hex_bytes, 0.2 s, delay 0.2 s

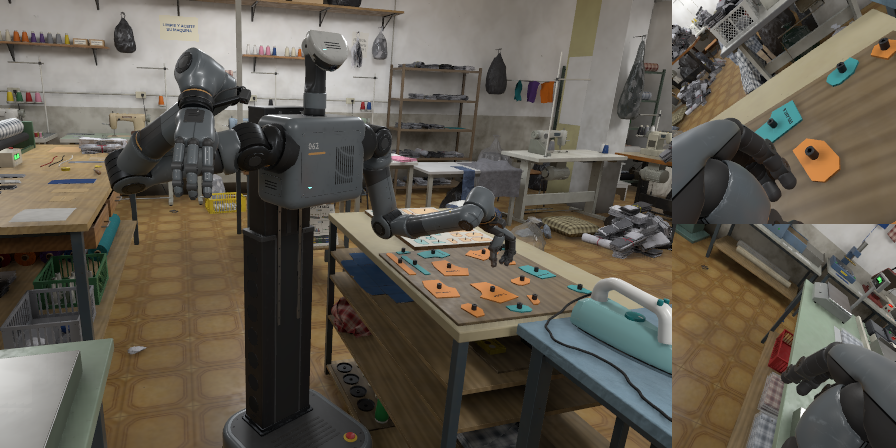R -231 184 871, 0 100 0, 13 0 -99, 96, tips 17 -13 122, 29 106 123, 6 107 125, -18 107 121. L 522 508 1411, -1 100 1, -86 0 -50, 28, tips 16 -25 124, 26 -69 125, 6 -69 124, -13 -40 66. Base. Camera 583, 1 28 96, 100 -4 0

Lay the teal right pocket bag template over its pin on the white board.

800800800800800800000800800800800800800800800800800800800A518E97F77FD802988B67800800800800800800800800800800800800800800800
